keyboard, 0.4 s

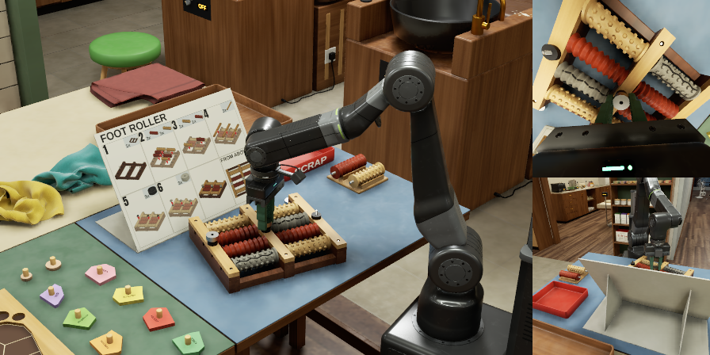R -7 1086 1749, 0 100 0, -42 0 -91, 27. Base. Camera 1168, 0 48 88, 100 1 0

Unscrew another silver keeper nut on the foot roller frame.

> z15
